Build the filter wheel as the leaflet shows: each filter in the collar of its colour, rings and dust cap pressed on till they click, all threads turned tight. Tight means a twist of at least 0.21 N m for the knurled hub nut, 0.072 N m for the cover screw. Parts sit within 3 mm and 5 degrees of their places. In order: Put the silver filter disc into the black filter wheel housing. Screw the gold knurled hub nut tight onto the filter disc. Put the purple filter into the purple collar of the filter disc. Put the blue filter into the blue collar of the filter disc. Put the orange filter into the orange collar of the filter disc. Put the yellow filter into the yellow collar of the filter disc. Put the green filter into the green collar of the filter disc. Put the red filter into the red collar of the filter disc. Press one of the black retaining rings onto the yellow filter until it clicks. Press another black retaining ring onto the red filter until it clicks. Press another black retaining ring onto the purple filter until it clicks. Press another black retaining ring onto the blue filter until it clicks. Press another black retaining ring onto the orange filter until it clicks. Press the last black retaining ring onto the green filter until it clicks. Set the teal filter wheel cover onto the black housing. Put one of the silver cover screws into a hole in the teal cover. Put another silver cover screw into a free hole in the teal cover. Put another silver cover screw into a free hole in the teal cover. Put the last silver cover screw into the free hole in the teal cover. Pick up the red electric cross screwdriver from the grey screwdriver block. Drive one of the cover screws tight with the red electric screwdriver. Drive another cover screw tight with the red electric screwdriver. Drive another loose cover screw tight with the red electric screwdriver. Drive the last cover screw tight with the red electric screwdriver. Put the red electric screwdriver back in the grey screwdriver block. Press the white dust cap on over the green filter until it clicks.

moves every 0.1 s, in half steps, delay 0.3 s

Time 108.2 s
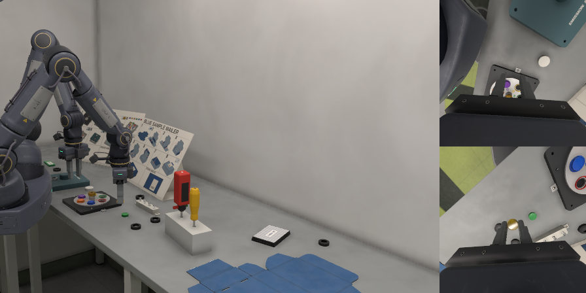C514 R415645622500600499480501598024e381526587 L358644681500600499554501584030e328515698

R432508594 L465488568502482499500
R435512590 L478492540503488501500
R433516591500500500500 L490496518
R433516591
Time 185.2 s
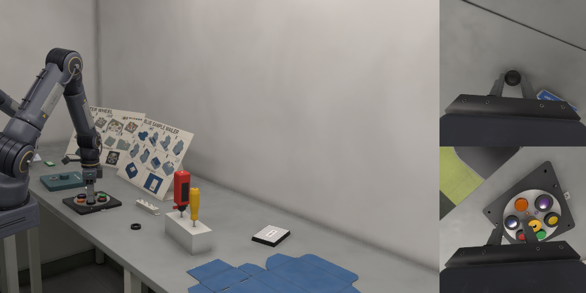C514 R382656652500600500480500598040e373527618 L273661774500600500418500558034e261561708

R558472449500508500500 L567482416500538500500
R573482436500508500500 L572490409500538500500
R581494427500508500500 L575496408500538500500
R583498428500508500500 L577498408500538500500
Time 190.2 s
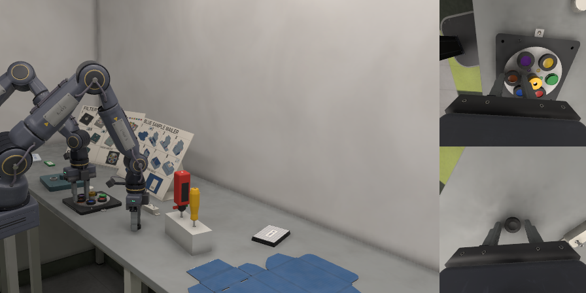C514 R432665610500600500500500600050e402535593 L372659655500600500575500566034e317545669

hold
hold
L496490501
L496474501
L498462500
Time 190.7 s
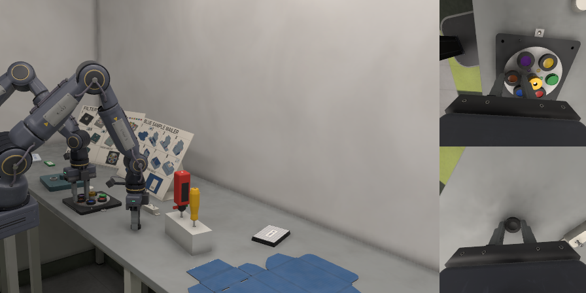C514 R432665610500600500500500600034e402536593 L372659655500600500575500566034e318545669

L498462498
L498476498
hold
L496498499
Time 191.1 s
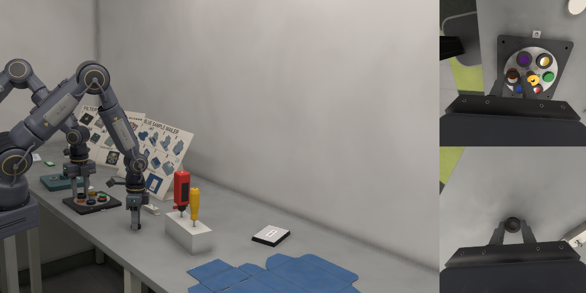C514 R432665610500600500500500600034e402535593 L372654656500600500575500566034e315542669

R498498500
L498502500
L498516500
L498530500
L498532500
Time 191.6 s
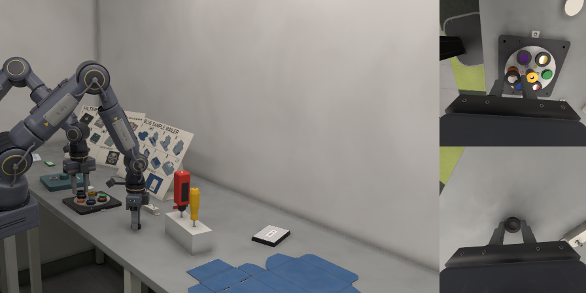C514 R432665610500600500500500600034e402535593 L372652655500600500575500566034e314541668

L498526500
L498514500502500500500
hold
hold
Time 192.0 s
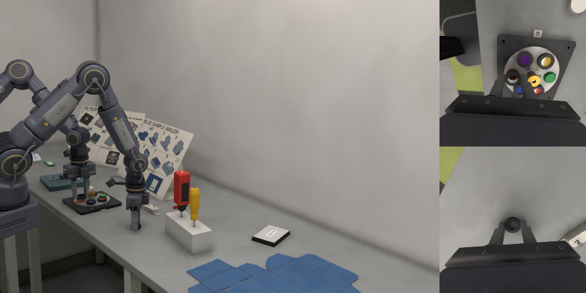C514 R432665610500600500500500600034e402535593 L372657655500600500575500566034e317544669

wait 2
L496500499
L496504499
L496506501
L498504500
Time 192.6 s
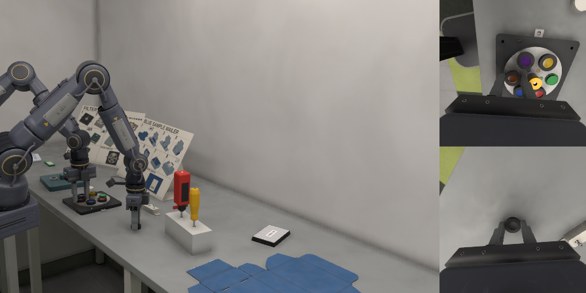C514 R432665610500600500500500600034e402535593 L372659656500600500575500566034e318545668

hold
hold
L496508499
L496512499
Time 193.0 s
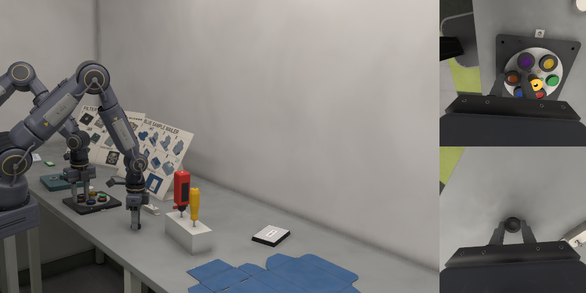C514 R432665610500600500500500600034e402535593 L372659656500600500575500566034e318545668

L496516499
L496520499
L496522499
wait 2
L498510500
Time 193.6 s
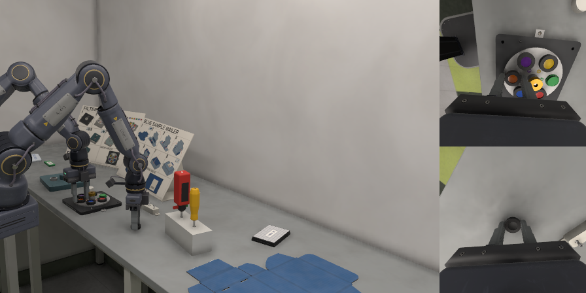C514 R432665610500600500500500600034e402536594 L372660656500600501575500566034e318545668

L498500500498500500510
L498498498500500500506
hold
hold
L498494500
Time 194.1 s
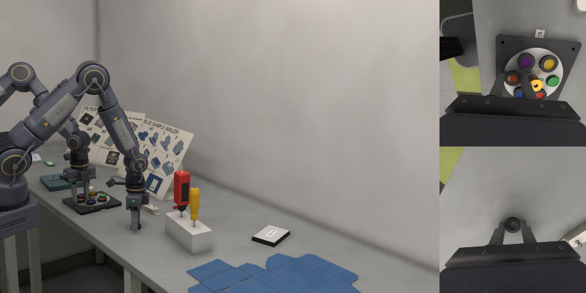C514 R432665610500600500500500600034e402536593 L372660656500600500575500566034e318545668

L498476500
L498458500
L498462500
L498474502500498500516
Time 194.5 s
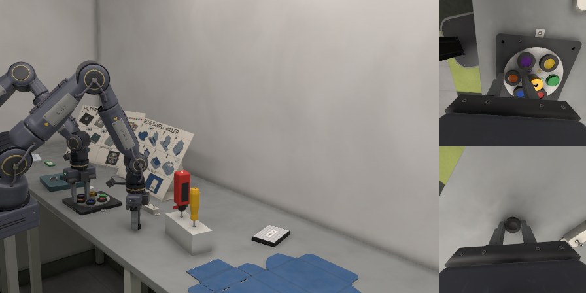C514 R432665610500600500500500600034e402535593 L372659655500600500575500566040e318545668

L495478505498488500500
R498496500 L492472510498478500500
R498480500 L483472523500468500500
R496462501500502498500 L478476534500464500500
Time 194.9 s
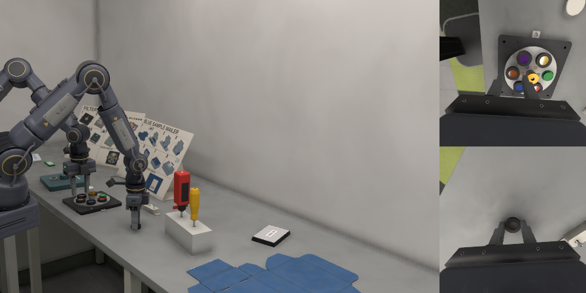C514 R432665610500600500500500600034e402535593 L372653656500600500575500566040e315541668

R487444514500514500500 L472482543500460500500
R477438530500524500500 L472488547500460500500
R463448551500532500500e454470515 L469492551502462500500
R448466571500534500500e458480532 L468494553500462500500
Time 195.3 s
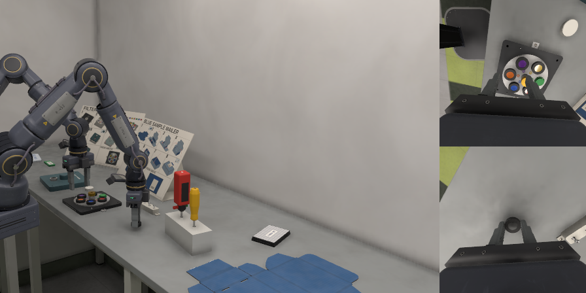C514 R432661610500600500500500600034e400533592 L369648660500600500560500580056e310537668

R438482581500534500500e461490547 L468498555500460500500
R435490586500534500500 L468498556500460500500
R435496586500532500500 L466500556500460500500
R437498587500530500500 L468498556500460500500
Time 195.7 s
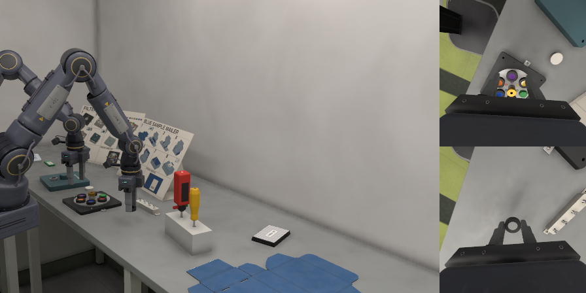C514 R425651620500600500521500598034e391526595 L363646670500600500535500594056e305535671

R439500587500530500500 L468500555500462500500
R437500587500530500500 L468498556502462500500
R435498586502532500500 L466498556502460500500
R435498586502532500500 L466498556500460500500
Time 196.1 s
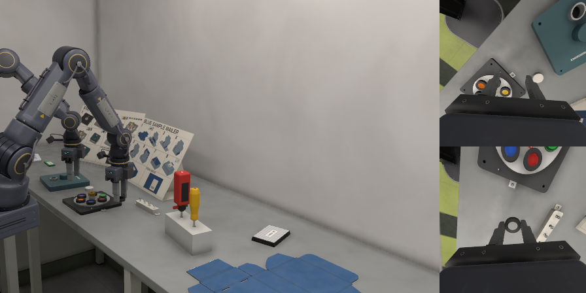C514 R412650638500600500543500590034e382526607 L357646682500600499506501600056e300533674

R439500587502532500500 L466498556500460500500
R440504581500528500500 L468498556500462500500
R452508563500522500500 L468500556502462500500
R466510544500516500500 L468500556500460500500
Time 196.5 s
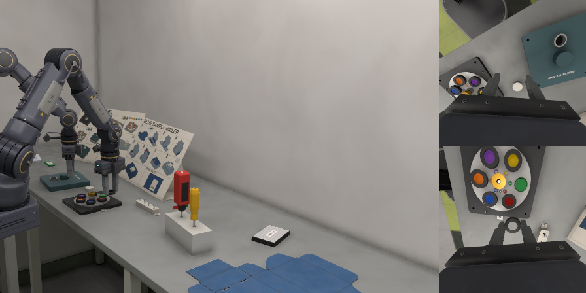C514 R399650656500600500562500578034e371528619 L350646694500600500478500598056e296533676

R485506521 L468498556500460500500
L468498555500460500500
R498498498502500500500 L468498556502462500500
L471500551502464500500
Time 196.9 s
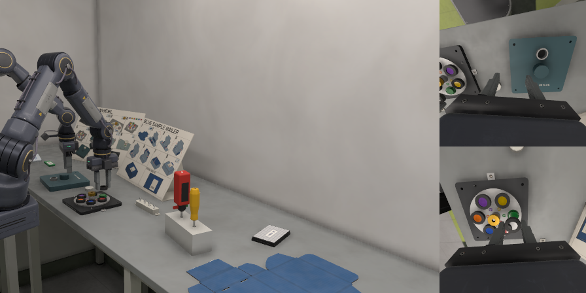C514 R389652670500600500574500567034e362532629 L344646706500600500451500587056e293533679

L474500544500470500500
L481500531500478500500
L490498516500488500500
hold
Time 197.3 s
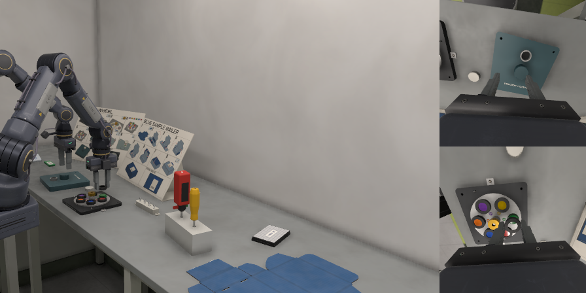C514 R389652671500600500575500566034e362532629 L337646718500600500429500571056e291535682

hold
hold
hold
hold
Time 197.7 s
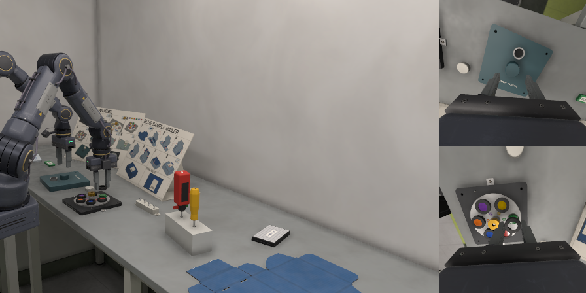C514 R389652671500600500575500566034e362532629 L335646723500600499422500563056e290536684

L501498496
hold
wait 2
R500516498 L497520497
R500532498 L497540495
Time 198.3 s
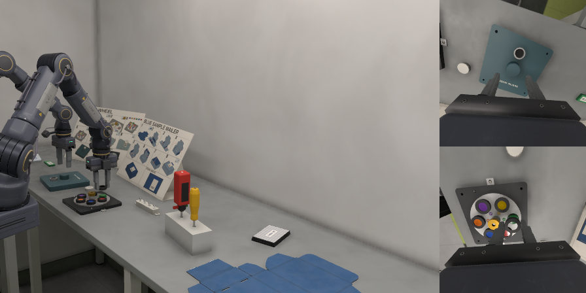C514 R389652671500600500575500566034e362532629 L335646722500600499422500563056e290535683

R500536500 L497552495
R500526500 L499548496
R500514498 L497542495
L497530497
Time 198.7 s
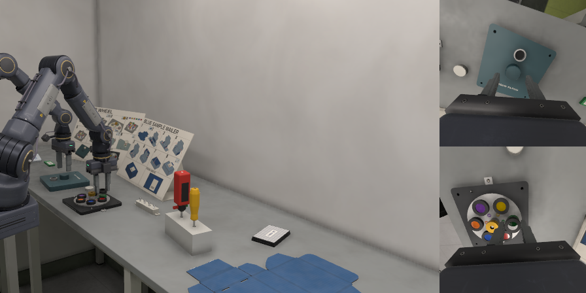C514 R389656671500600500575500566034e363534631 L335651722500600499422500563056e292537685

L498516498
hold
hold
hold
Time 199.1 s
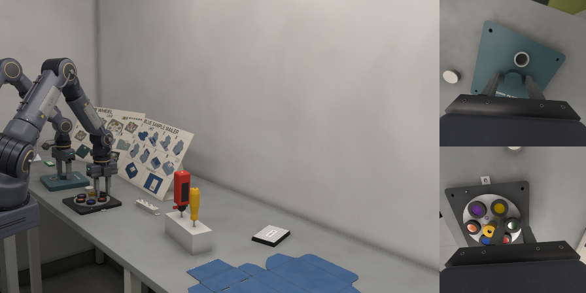C514 R389659671500600500575500566034e364536633 L334659722500600499422500563056e295542687

R498500498 L498498500502500498473
R498502498
R498504498 L498498498500500500500
R500506498
hold
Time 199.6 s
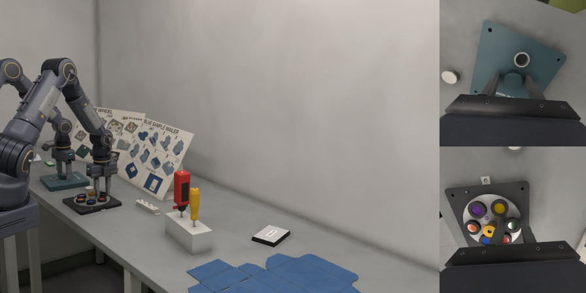C514 R389659671500600500575500566034e364536633 L334660722500600500422500563056e295542687

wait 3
R500506498
R500510498
R500516498
R498520498
hold
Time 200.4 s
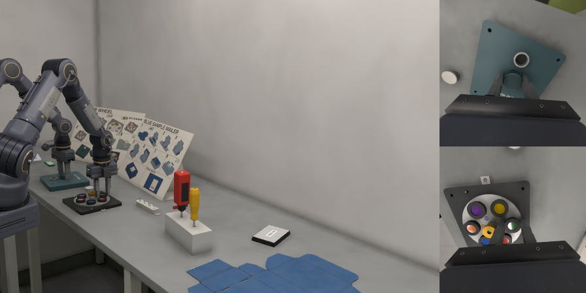C514 R389660671500600500575500566034e364537633 L334659722500600500422500563039e295542687

hold
R498524498
R498528498
hold
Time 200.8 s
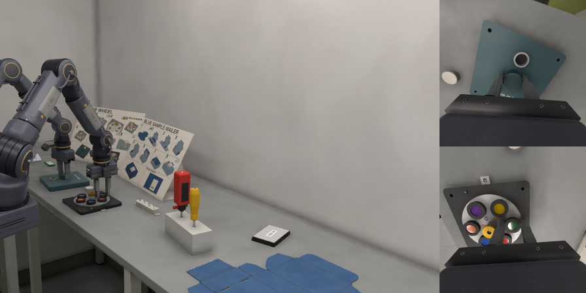C514 R389660671500600500575500566034e364537633 L334659721500600500422500563039e295542688

R498526498500500500500
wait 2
R498512498
R498500498500500500510
R498496500500500500506
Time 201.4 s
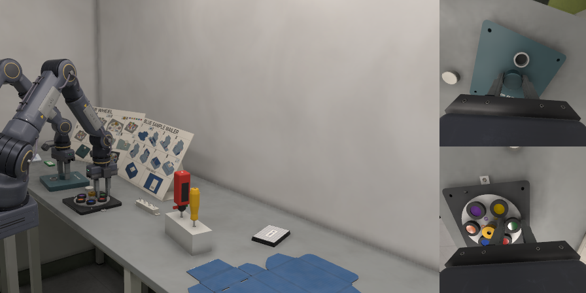C514 R389660671500600500575500566034e364537634 L334659721500600500422500563039e295542688

hold
hold
R498494498 L498496498
R499474496 L500480498
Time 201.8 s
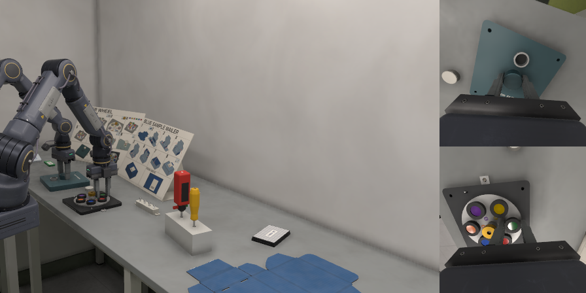C514 R389660671500600500575500566040e364537633 L335659722500600500422500563039e295542687

R500456498 L500464498500502500500
R500460498 L503458497500514500500
R503478497500500500482 L504464491500528500500
R517476489500494500500 L509472488502536500500
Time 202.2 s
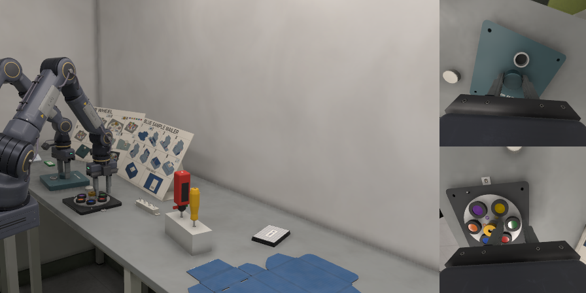C514 R389657671500600500575500566040e363536632 L335658722500600500422500563039e294542687

R539464482500488500500 L512478482500538500500
R566464469500486500500 L517480477500538500500
R584472461500484500500 L518482475500538500500
R593480456500484500500 L518484473500538500500
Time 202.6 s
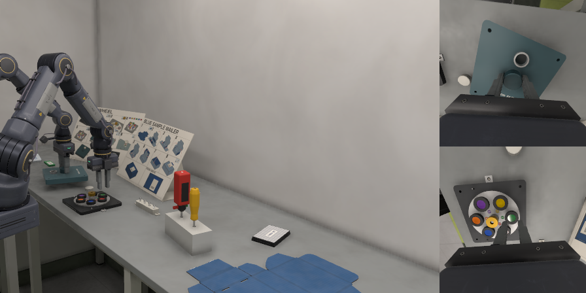C514 R391650670500600500573500568022e363532629 L336651720500600500436500577039e291538685

R593486456500484500500 L518486473500538498500
R593488456500484500500 L520486474500538498500
R595488457500484500500 L520486474500538500500
R595488457500484500500 L520486472500538500500
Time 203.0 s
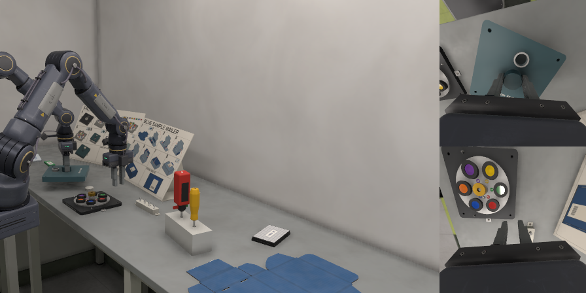C514 R409645662500600500565500576022e372529621 L340648715500600500460500592039e291536684

R593488456500484500500 L520488472500538500500
R591488456500484498500 L520488472500538500500
R586488461500486498500 L518488471500538500500
R568490467500488500500 L520488472500538500500
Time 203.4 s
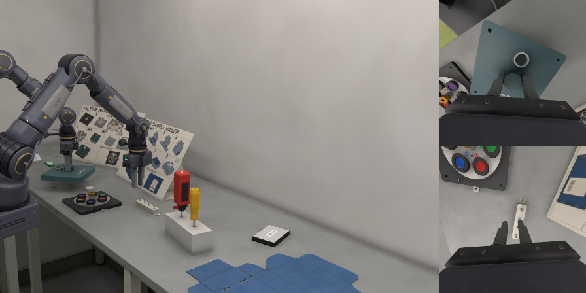C514 R429643654500600500556500583022e383531615 L344646710500600500488500599039e291536684

R548494477500492500500 L520488472500538500500
R525496487 L521488470500538500500
L518488471500538498500
L518488471500538498500
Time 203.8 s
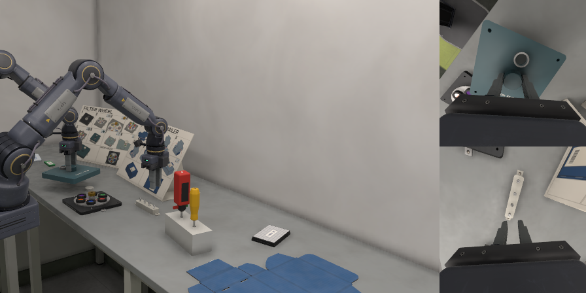C514 R446641646500600500547500588022e392535611 L349644704500600500516500599039e292536683

L520488472500538500500
L521490470500538500500
L521490470500538500500
L518490471500538500500
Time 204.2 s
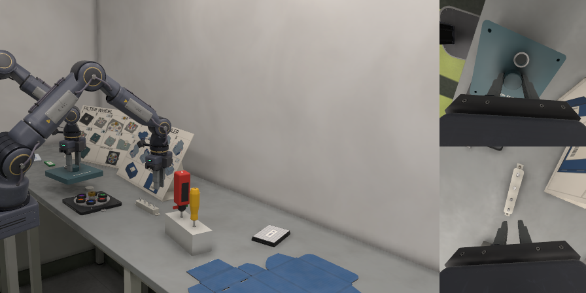C514 R448641645500600500547500588022e394536610 L353643698500600500543500590039e293536682

L520488472500538500500
L520488472500540500500
L520490472500538500500
L519492469498538500500
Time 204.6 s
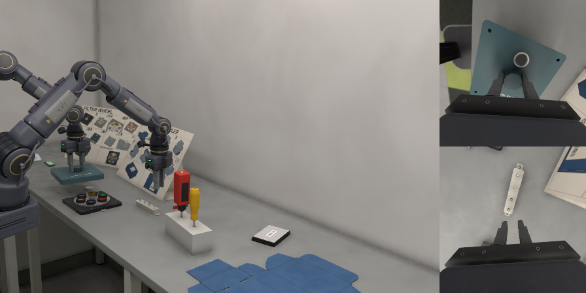C514 R448641645500600500547500588022e394536610 L358641692500600500566500575039e295536682

L518492471500538500500
L520490472500538498500
L521492470500538498500
L520494472500538500500
